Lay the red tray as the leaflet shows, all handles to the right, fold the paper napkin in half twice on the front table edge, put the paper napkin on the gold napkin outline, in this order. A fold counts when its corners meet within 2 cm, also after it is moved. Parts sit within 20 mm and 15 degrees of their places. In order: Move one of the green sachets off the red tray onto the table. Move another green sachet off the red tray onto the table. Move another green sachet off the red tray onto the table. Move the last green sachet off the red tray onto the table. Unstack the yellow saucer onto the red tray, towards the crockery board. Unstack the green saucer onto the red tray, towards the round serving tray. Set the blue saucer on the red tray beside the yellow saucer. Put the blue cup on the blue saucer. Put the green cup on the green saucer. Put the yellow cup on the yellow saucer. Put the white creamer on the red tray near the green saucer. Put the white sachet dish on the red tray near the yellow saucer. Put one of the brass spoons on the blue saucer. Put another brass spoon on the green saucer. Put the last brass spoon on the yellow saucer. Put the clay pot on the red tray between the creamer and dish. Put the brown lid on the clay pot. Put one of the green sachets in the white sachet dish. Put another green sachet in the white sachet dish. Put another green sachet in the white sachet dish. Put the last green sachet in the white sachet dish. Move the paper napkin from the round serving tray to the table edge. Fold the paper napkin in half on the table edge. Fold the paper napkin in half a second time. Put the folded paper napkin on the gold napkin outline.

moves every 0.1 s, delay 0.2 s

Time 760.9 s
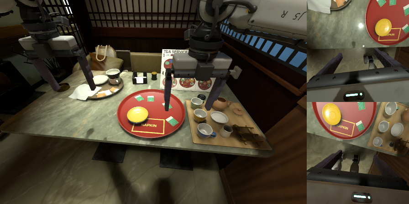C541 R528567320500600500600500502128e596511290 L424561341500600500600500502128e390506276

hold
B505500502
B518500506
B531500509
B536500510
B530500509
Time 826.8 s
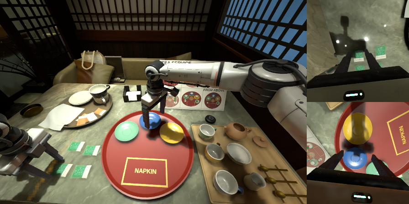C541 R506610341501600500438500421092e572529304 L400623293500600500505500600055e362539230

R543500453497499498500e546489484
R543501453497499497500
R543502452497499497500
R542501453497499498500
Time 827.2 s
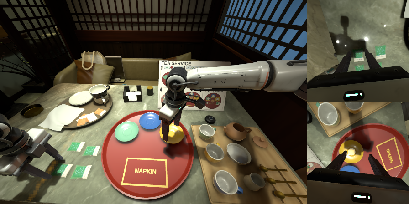C541 R525610321504600498440501420088e593525297 L400623293500600500505499600055e362539230

R543500453497499497500
R543500453497499497500
R542500454497499497500
R538501458e532503466
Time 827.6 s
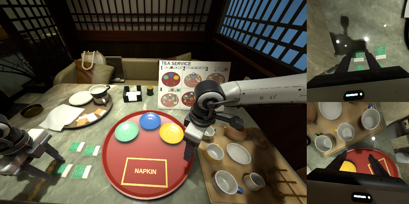C541 R543610300508600495441501419088e611525284 L400623293500600500505500600055e362539230

R533501464498500498500e527503467
R525501473498499498500
R517501482
R509500490
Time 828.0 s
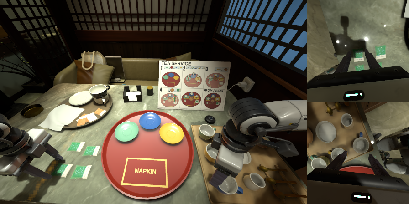C541 R559610283510599493442501419088e624527270 L400623293500600500505500600055e362539230

R504500496499500499500
hold
hold
R501508499500502500500
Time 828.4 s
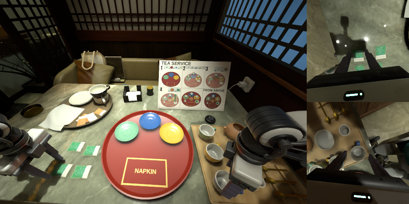C541 R562610279511599492442500418088e626528267 L400623293500600500505500600055e362539230

R501517498500503500500
R501522499
R500521500
R500517500
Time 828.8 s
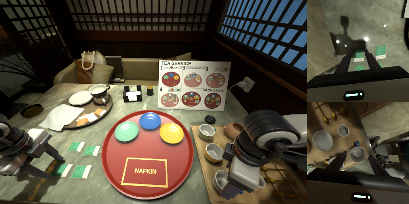C541 R563615279511599492440500420088e626531268 L400623293500600500505500600055e362539230

R500512500500500500473
R500506500
R500502500
hold
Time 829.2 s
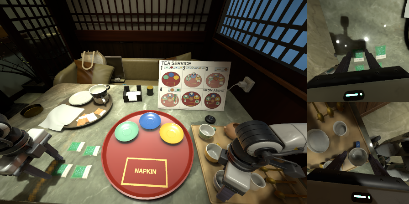C541 R563622279511599492440500420088e625533269 L400623293500600500505500600055e362539230

hold
hold
R500497500
R499485501500500500490e501490498
R496471505
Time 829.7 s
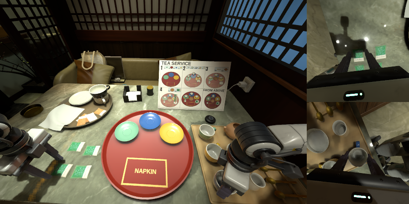C541 R563622279511599492440500420069e625533269 L400623293500600500505500600055e362539230

R485464516500497500500
R474465528500494500500
R466475538499493500500
R461487543500492500500
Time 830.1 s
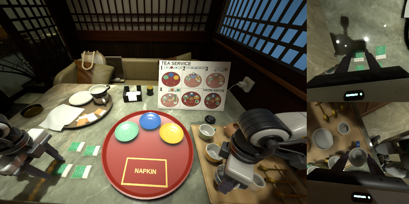C541 R558609284511599492443500418069e620525275 L400623293500600501505499600055e362539230

R459495544500492500500e457491537
R459499545501492500500e455495533
R459501546501492501500e456500528
R459501546501492501500
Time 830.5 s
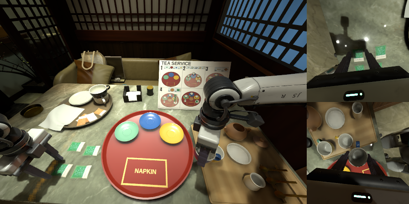C541 R541604303513599492453499412069e601521291 L400623293500600500505500600055e362539230

R459500546501491501500
R460500546502491500500
R460501546502492500500
R460502546501492501500
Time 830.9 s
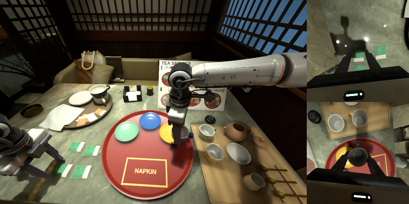C541 R523604323513599494464499407069e580523301 L400623293500600500505500600055e362539230

R461504545501492501500
R463507544502492500500
R468514538502494500500
R475520532502496500500
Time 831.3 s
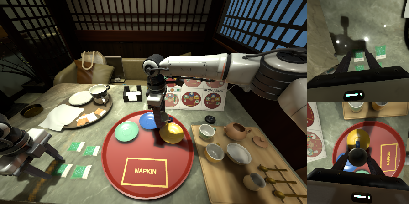C541 R505605342513599495476498403069e554529304 L400623293500600500505500600055e362539230

R485524522
R494524511
R500517505
R501507503
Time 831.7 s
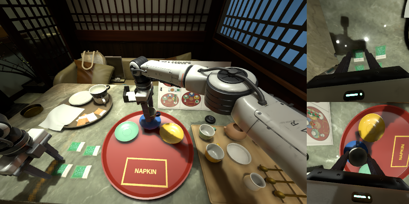C541 R495613353513599496481499402069e537538302 L400623293500600500505500600055e362539230

hold
hold
R501505500
R501510500
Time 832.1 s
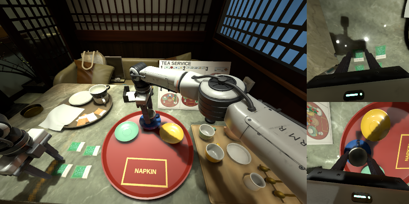C541 R495617354514599497481500402069e537539301 L400623293500600500505500600055e362539230

R500511500
R500508500500500500513
R500504500
hold
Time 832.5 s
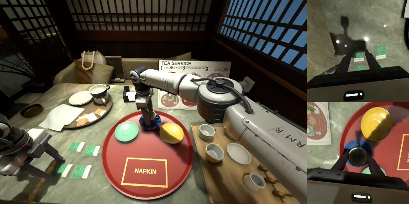C541 R495620354514599497481500402069e536542301 L400623293500600500505500600055e362539230

R500500500
R500498500
R500485500
R503472500500499500506
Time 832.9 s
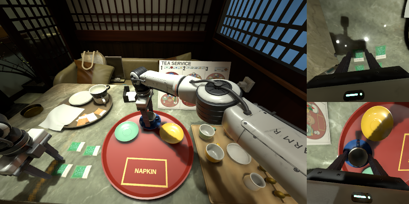C541 R495621354514599497481500402082e536542301 L400623293500600500505500600055e362539230

R515471496500499501500
R527475491500499503500
R538481488501499504500
R547489485501499505500
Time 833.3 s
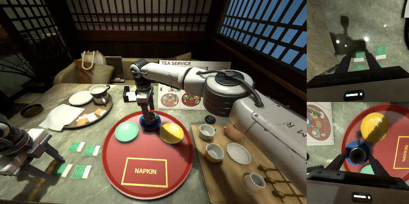C541 R499611353513599498482500402088e549533304 L401623293500600500505500600055e362539230

R554495483500498506500e574488493
R556498482500497507500
R556500482500498507500
R556501482499498506500
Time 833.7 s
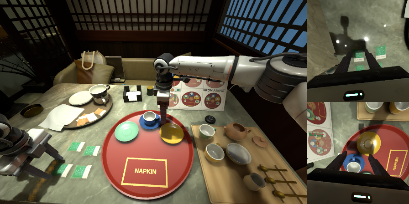C541 R520606346504600500485501401088e582527301 L400623293500600500505500600055e362539230

R556501482499498506500
R555501483500498506500
R552502484500498505500
R545505485500498504500e536504466
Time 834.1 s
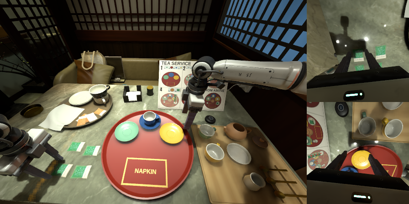C541 R545606338494600501488501401088e609529287 L400623293500600500505500600055e362539230

R534507488500498504500
R523508493
R513508496499499501500
R505506498
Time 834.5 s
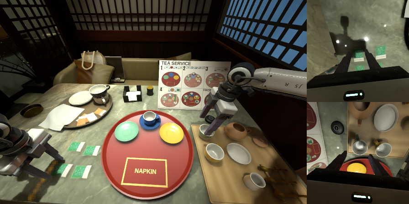C541 R563608333487599502491501400088e621532275 L400623293500600500505500600055e362539230

hold
hold
hold
R501508499
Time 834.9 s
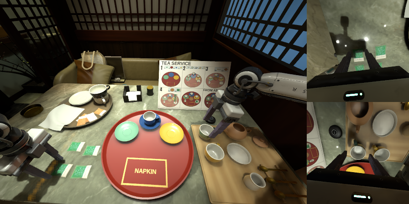C541 R565610332486599501492500400088e622532274 L400623293500600500505500600055e362539230

R502517499
R502521499
R500521500
R500518500
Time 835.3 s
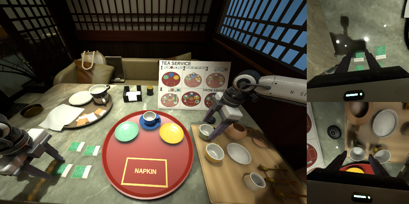C541 R565615331487599501492500400088e622535274 L400623293500600500505500600055e362539230

R500513500500500500473
R500506500
hold
hold
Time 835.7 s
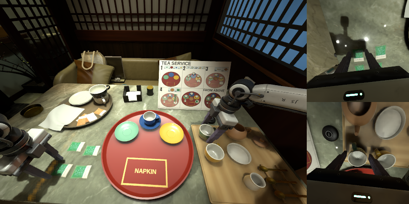C541 R565622331486599501492500400088e621537275 L400623293500600500505500600055e362539230

hold
hold
R500497500
R498485500
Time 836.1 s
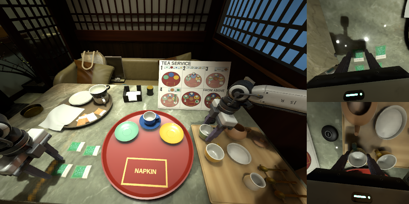C541 R565622331486599501492500400068e621537275 L400623293500600500505500600055e362539230

R494470500500501500490
R479463501500503500500
R461464502500505500500e483481518
R449475503500506500500
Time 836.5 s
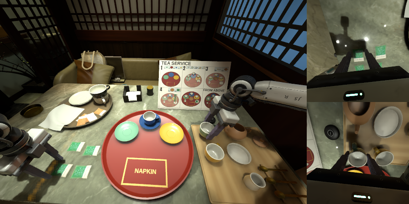C541 R563613331486599501490500400068e621533276 L400623293500600500505500600055e362539230

R443487504500506500500
R440496503500506501500
R439499503500507501500
R439500503501507500500
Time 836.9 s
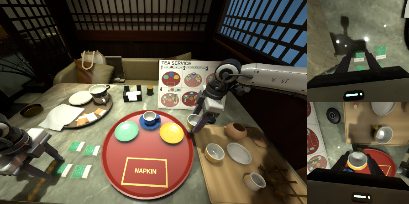C541 R540604333487599502481500402068e607528289 L400623293500600500505500600055e362539230

R440500504501507500500e452494525
R440499504500507501500
R440499504500507501500
R440500503501507501500
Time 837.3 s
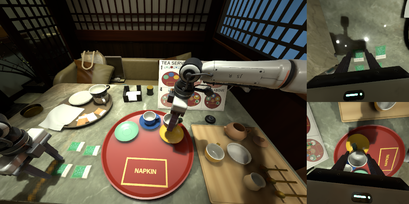C541 R513604334488599504471500404068e585527300 L400623293500600501505499600055e362539230

R440500503501507501500
R440503503501506501500
R442507504501506500500
R450514504501505500500
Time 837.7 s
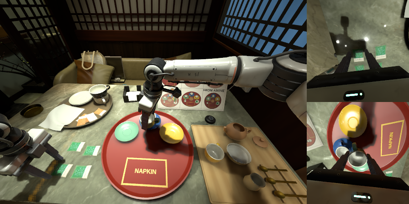C541 R486605335488599505461499408068e561528304 L400623293500600500505500600055e362539230

R460522503501503501500
R477525502
R491523501
R499513502
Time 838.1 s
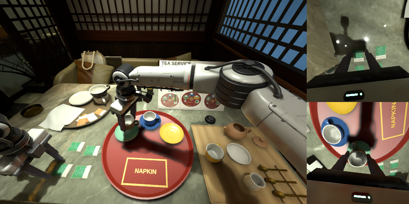C541 R466612336488599506455500411068e542535303 L400623293500600500505500600055e362539230

R501504501500500500500
hold
hold
R501505500
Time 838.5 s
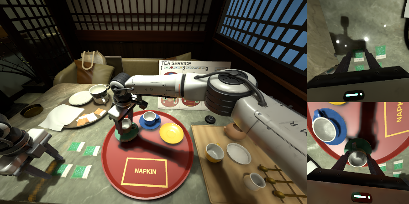C541 R465617337488599506455500411068e541537303 L400623293500600500505500600055e362539230

R500510500
R500511500
R500508501500500500514
hold
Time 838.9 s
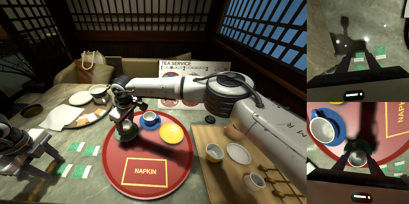C541 R465620337488599506455500411068e541539303 L400623293500600500505500600055e362539230

hold
hold
R500500500
hold
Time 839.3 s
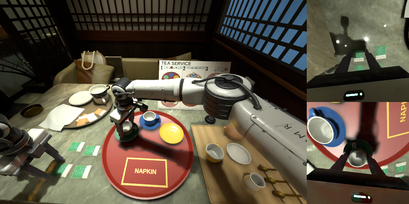C541 R465621337488599506455500411082e540539302 L400623293500600500505500600055e362539230

R500498500
R500485500
R503471499500499500506
R519467493500493500500
R538472487499487499500
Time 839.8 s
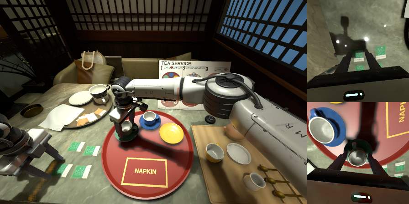C541 R465617337488599506455500411082e542536303 L400623293500600500505500600055e362539230

R551482484499482498500
R556492482499479497500e553487500
R557497481499478497500
R558500480499478497500
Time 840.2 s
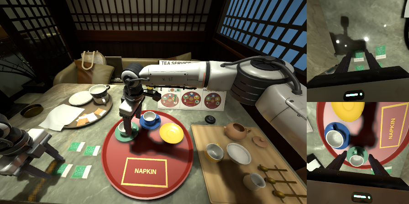C541 R482606331488599504475501403088e563528304 L400623293500600500505500600055e362539230

R559501481499478497500
R559501481499478497500
R559501481499478497500
R559501481499478497500
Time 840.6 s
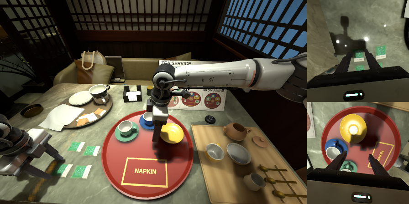C541 R508606323491600501508501400088e587527299 L400623293500600500505500600055e362539230

R559501482500478496500
R559501482500478496500e545500469
R559502482500478497500e544501464
R557503482500478497500e541502461
